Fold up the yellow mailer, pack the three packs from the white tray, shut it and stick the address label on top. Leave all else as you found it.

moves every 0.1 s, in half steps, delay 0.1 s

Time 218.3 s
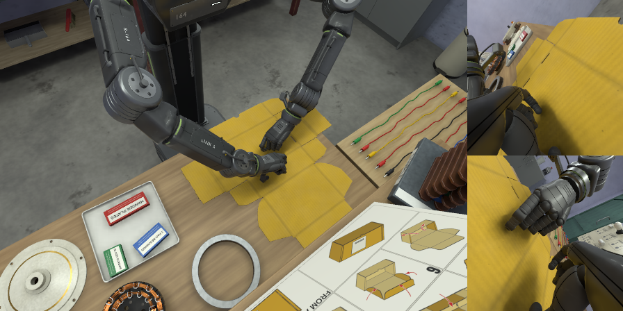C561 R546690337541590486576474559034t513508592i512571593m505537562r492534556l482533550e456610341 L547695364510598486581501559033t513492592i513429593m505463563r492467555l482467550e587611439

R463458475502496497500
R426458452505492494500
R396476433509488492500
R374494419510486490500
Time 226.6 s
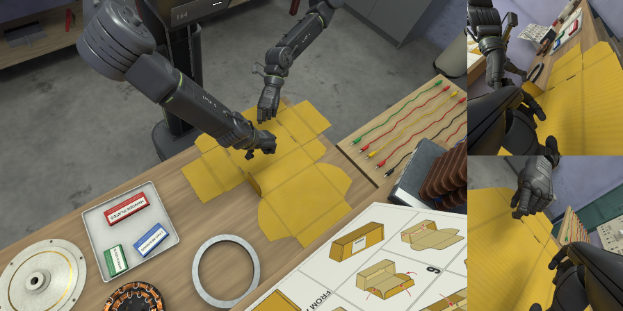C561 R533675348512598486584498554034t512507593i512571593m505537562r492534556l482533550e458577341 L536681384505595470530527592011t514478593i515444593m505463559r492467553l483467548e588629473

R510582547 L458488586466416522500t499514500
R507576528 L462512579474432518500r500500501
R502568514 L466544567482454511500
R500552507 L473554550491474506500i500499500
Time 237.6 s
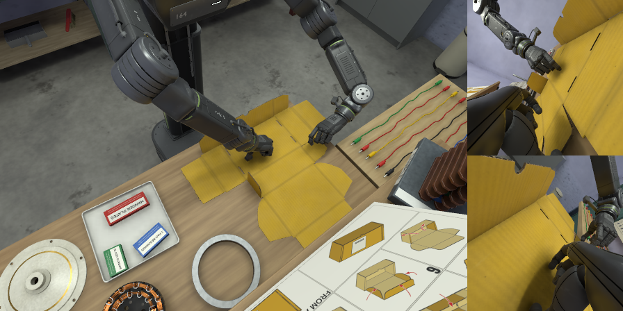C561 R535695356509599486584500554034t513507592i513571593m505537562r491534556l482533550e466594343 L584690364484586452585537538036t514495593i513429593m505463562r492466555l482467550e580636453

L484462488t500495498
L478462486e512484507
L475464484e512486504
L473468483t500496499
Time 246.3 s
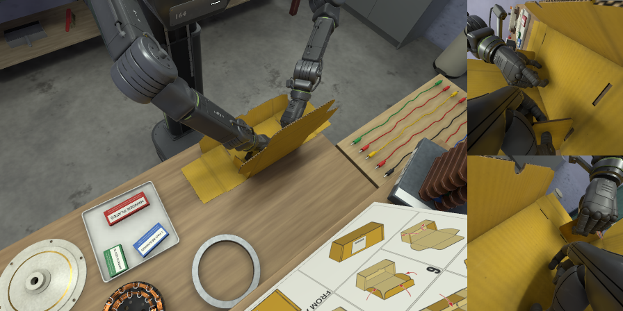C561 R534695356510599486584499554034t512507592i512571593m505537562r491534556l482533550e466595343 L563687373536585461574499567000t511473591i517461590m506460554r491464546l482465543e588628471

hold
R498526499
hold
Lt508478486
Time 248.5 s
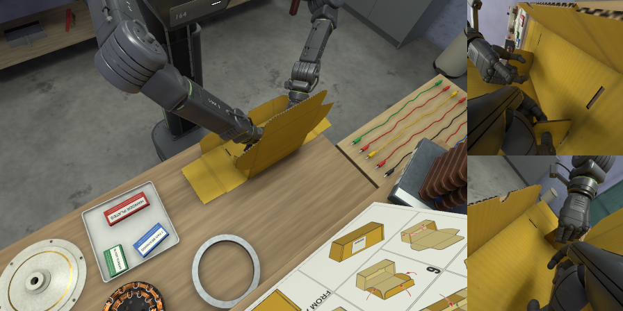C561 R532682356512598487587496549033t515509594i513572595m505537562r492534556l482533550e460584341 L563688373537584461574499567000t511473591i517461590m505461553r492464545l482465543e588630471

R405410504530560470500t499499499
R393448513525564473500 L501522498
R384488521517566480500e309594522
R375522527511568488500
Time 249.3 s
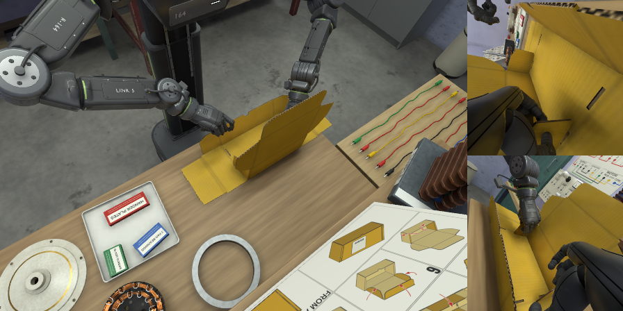C561 R499672362529595492593470481034t513508592i513571593m505537562r491534556l482533550e403604343 L562688373537584461574498567000t511473591i517462590m505461553r492464545l482465543e588629471

R504564458500520487500e507544508
R535540449497496490500e526518492
R553512452499478494500
R562490464500466497500
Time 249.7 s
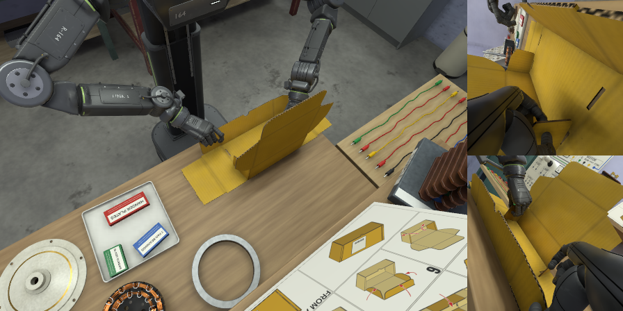C561 R496682358534593487587464467034t513508592i513571593m505537562r491534556l482533550e400612346 L562688373537584461574498567000t511473591i517462590m505461553r492464545l482465543e588630471

R568482476500462500500
R573482492500460500500
R576484509500460500500
R573488526500466500500
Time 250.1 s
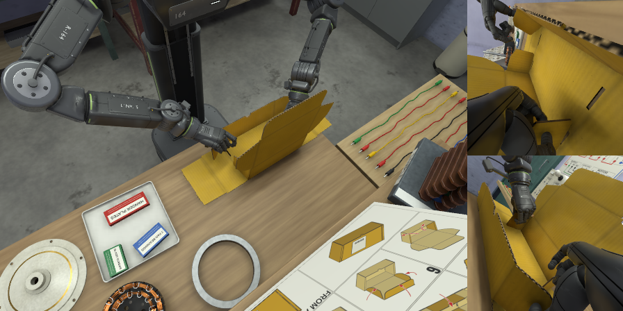C561 R506680354537593494592463485034t513507593i513571593m505537562r491534556l482533550e407609343 L562688373537584461574499567000t511473591i517461590m505461553r492464545l482465543e588629471

R565492540500474500500
R555498551500480500500
R543504559502486501500e563504489
R529510561502488501500
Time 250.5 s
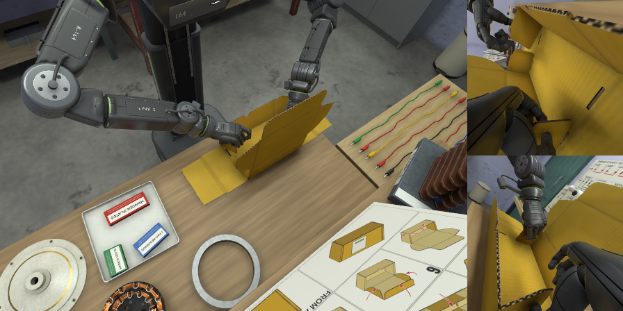C561 R517678359537593500593463501034t512507593i513571593m505537562r491534556l482533550e418608339 L562688373537584461574499567000t511473591i517461590m505461553r492464545l482465543e588629471

R517512560500490500500
R508514553
R503516547500496500500
R499514534
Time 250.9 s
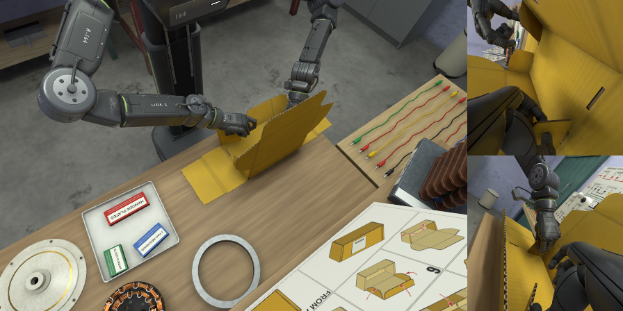C561 R520680369537593502593463506034t512508592i513571593m505537562r491534556l482533550e425610338 L562688373537584461574498567000t511473591i517462590m505461553r492464545l482465543e588630471

R498512523
Rt501500499
R502504501
R500492483
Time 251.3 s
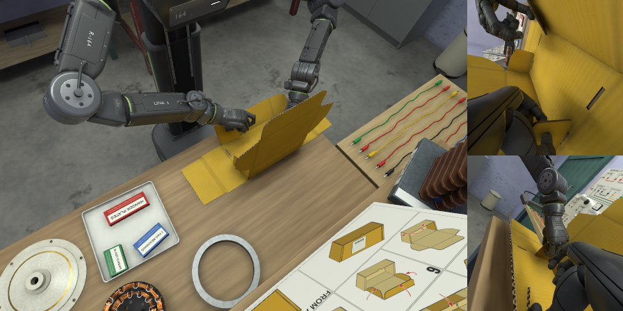C561 R520681374537593503593463507034t512508592i513571593m505537562r491534556l482533550e426612339 L562688373537584461574498567000t511473591i517462590m505461553r492464545l482465543e588630471

R499482464500504500500t502500500
R489476444500508500500
R476476432500510500500
R461482431500512500500
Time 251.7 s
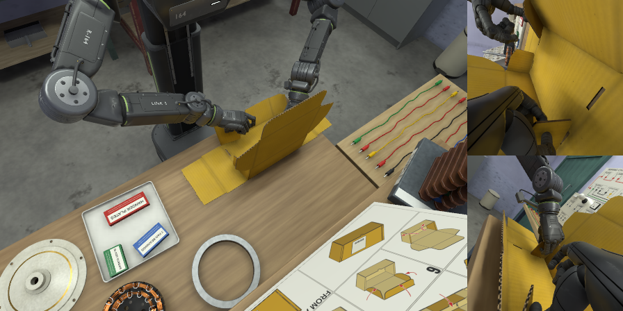C561 R519679370537593502593463506034t514508592i513571593m505537562r492534556l482533550e424610339 L562688373537584461574498567000t511473591i517462590m505461553r492464545l482465543e588630471

R450484436500514500500t499500501
R445472449500518500500e434466511
R449452462500518500500e437452511
R465426477500514500500t499500500
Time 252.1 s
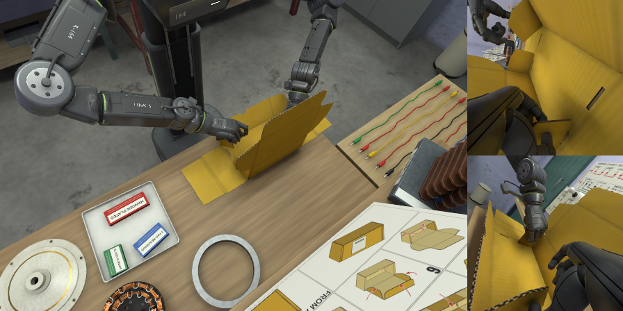C561 R512676359537593499593463499034t514508592i513571593m505537562r491534556l482533550e413606340 L562688373537584461574498567000t511473591i517462590m505461553r492464545l482465543e588630471

R481414488
R494432495
hold
hold
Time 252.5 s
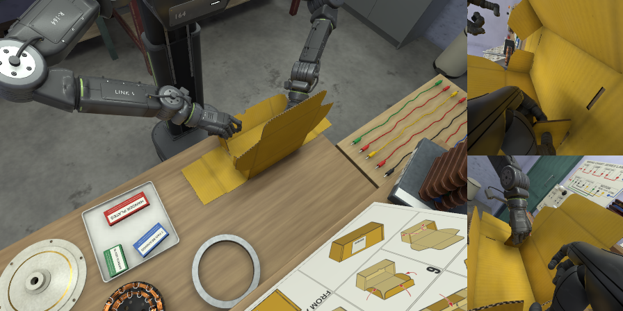C561 R507664356537593497593463493034t513508592i513571593m505537562r491534556l482533550e407596341 L562688373537584461574498567000t511473591i517462590m505461553r492464545l482465543e588630471

hold
hold
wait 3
R505502496
R506504495
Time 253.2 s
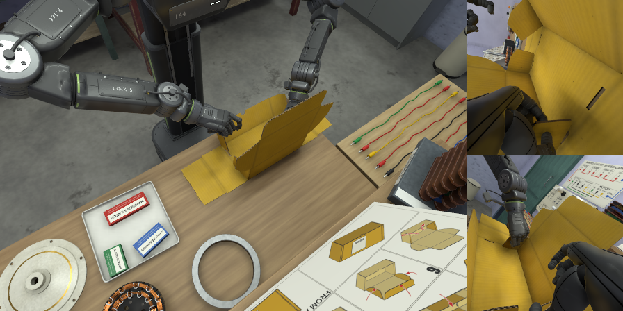C561 R507662356537593497593463493034t513508592i513571593m505537562r491534556l482533550e406594341 L562688373537584461574498567000t511473591i517462590m505461553r492464545l482465543e588630471

hold
hold
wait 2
Rt505502502i500503501m500500502
Rt525515503i500517503m499501515r500498505l500500501
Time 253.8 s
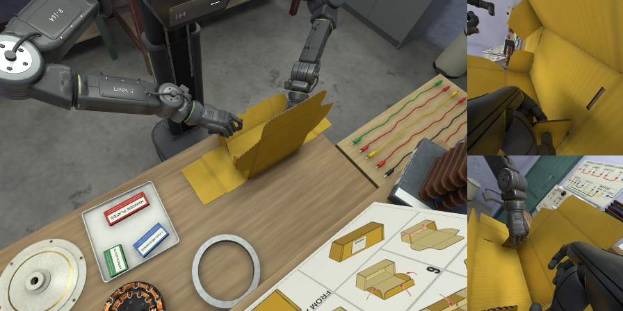C561 R507662356537593497593463493034t513508592i513571593m505537562r491534556l482533550e407594341 L562688373537584461574498567000t511473591i517462590m505461553r492464545l482465543e588630471

Rt542534496i503531501m498528540r499508529l499501516
Rt542552483i506539493m498572535r495544545l493521535
Rt521560471i507532486m499589509r494582526l485558529
Rt495552470i507515491m500569485r495581499l486566509
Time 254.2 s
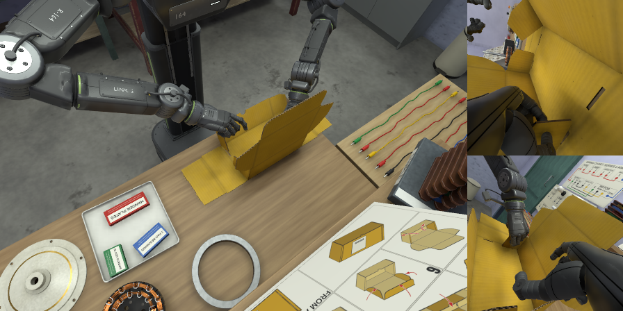C561 R507662356537593497593463493033t553535592i515601595m503559601r491539584l481534566e407594341 L562688373537584461574498567000t511473591i517462590m505461553r492464545l482465543e588630471

Rt487532481i504508493l488548491
Rt489515490i503504496l497519489
Rt493505498r500505494l500507494
R508524509510492497500m500501499l500505495
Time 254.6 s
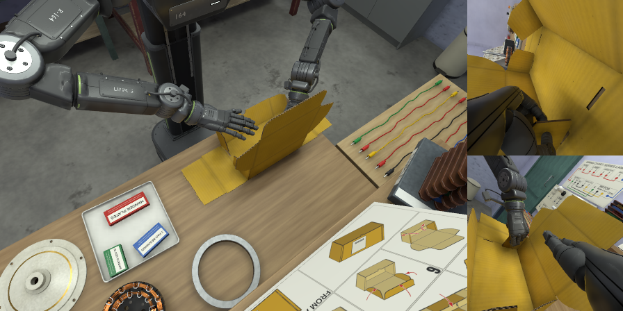C561 R507662356537593497593463493026t551585562i522619583m503628587r486619585l466598576e407594341 L562688373537584461574498567000t511473591i517462590m505461553r492464545l482465543e588630471

R518562523522480491500
R526596539534468488500
R527616545539462484500
R521614538535468486500
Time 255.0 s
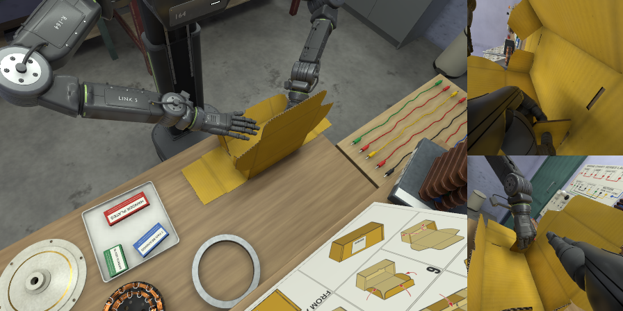C561 R510669359540591509592460498025t547587562i523620582m503629586r485621582l467603572e408603341 L562688373537584461574498567000t511473591i517462590m505461553r492464545l482465543e588630471

R513600522524478491500
R508574509
R510546497507496498500
R511526488
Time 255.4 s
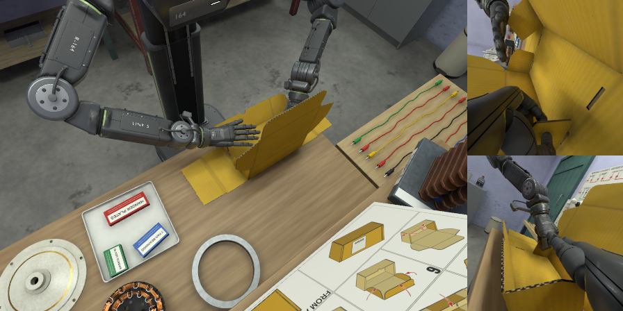C561 R513685365542586529589454505025t547587562i523620582m503629586r485621582l466603572e410623347 L562688373537584461574498567000t511473591i517462590m505461553r492464545l482465543e588630471

R515516479
R519518474
R522520474t499500500
R523522475
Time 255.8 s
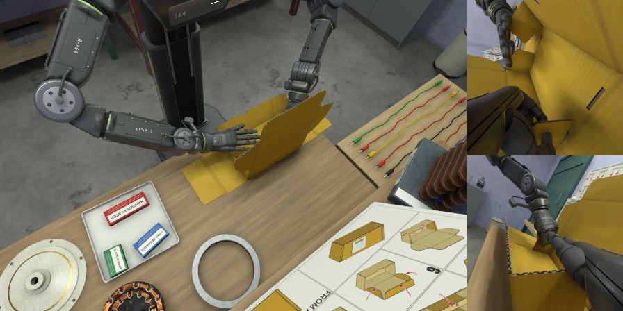C561 R514687362542586530589455505025t547587562i523620582m503629586r485621582l466603572e412625346 L562688373537584461574498567000t511473591i517462590m505461554r492464545l482465543e588630471

R522522477
R516520485
R510516493t499500500
hold
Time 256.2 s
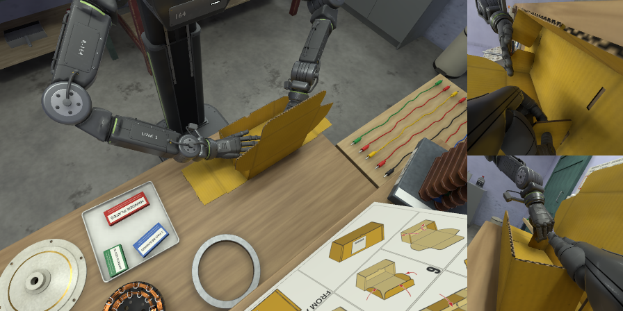C561 R517689358541586530589455505025t545588562i523620582m503629586r485621582l466603572e416625346 L562688373537584461574498567000t511473591i517462590m505461554r492464545l482465543e588630471

hold
hold
R502512504t502500501
R504516501
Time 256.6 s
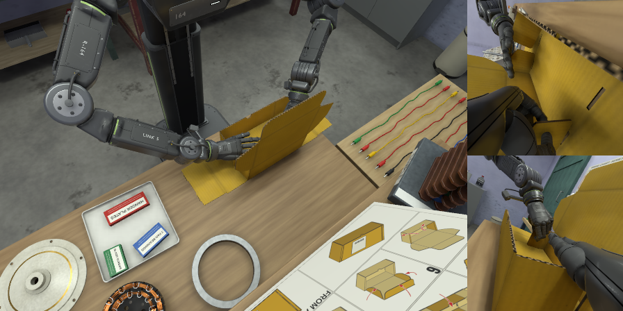C561 R518689357541586531589455505024t544588562i523620582m503629586r485621582l466603572e417626346 L562688373537584461574498567000t511473591i517462590m505461554r492464545l482465543e588630471

R507522498
R509524494t503499500
R511524496l500499501
R508524496t504499500
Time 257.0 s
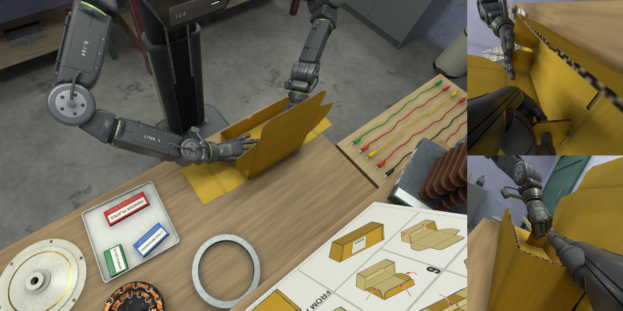C561 R519690356541586530589456505024t545588563i523620582m503629586r485621582l467603572e418626346 L562688373537584461574498567000t511473591i517462590m505461554r492464545l482465543e588630471

R508524496
R507526498l500501499
hold
R504526501t500500501l500501499
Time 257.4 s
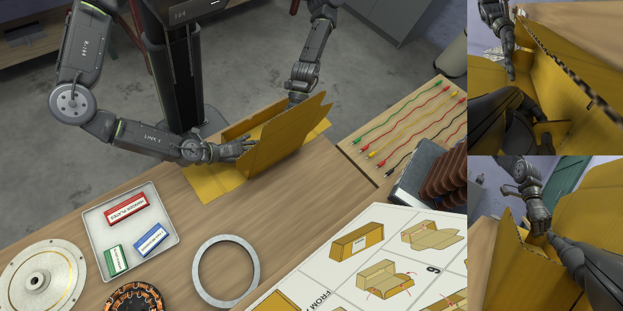C561 R519691355542586528589455506025t548587562i523620582m503629586r485621582l467603572e418627346 L562688373537584461574498567000t511473591i517462590m505461554r491464545l482465543e588630471

R503528502t502499500l500499501
Rl500498501
hold
Rl499500498
Rt501499500l499501498
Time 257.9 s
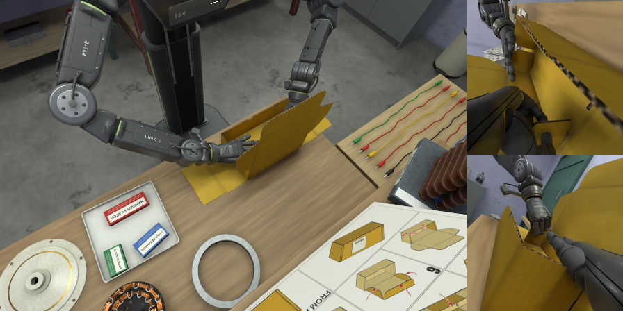C561 R519691355542587527589455506025t547587562i523620582m503629586r485621582l467602572e418627346 L562688373537584461574498567000t511473591i517462590m505461554r491464545l482465543e588630471

Rl499502498
Rl499501500
R506526505t503499500
R507528500t504499500
R508528499
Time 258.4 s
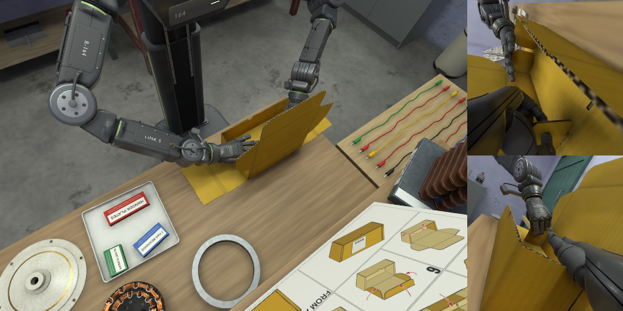C561 R519691354542587527589455506025t547587562i523620582m503629586r485621582l466604570e418627346 L562688373537584461574498567000t511473591i517462590m505461554r491464545l482465543e588630471

R511528496t501500500l500499501
R511528496
R512528494l500499501
Rl500499501 L504524498
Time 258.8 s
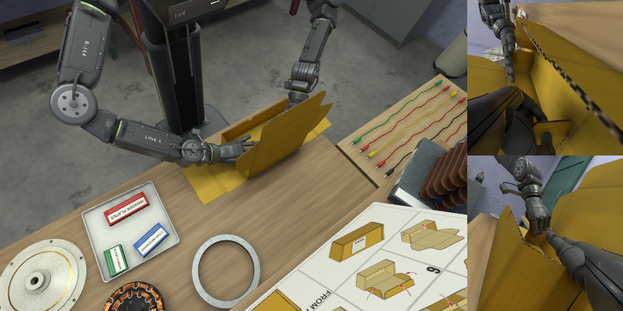C561 R520691354543586526589454506025t548587562i523620582m503629586r485621582l466603571e418628346 L562688373537584461574498567000t511473591i517462590m505461554r491463545l482465543e588630471

Rl500499502
hold
Rt500500501l500499501
hold
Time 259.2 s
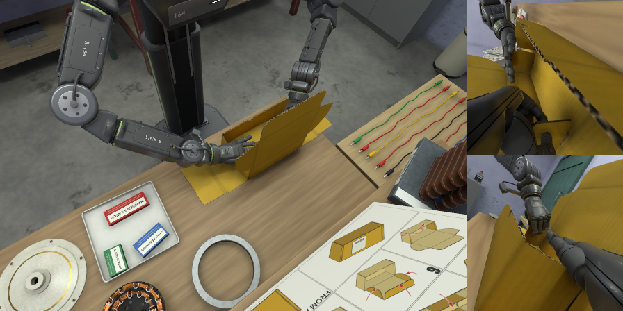C561 R520691354544586525588453506025t548587562i523620582m503629586r485621582l467603572e419628347 L562688373537584461574499567000t511473591i517462590m505461554r491464545l482465543e588630470

Rl499500499
Rl499500500
R507528498t499500500 Lt504484491i502509492r500500501
R507530498 L504522498t501495498i500503498
L503520500t500501500i500499500r500500501
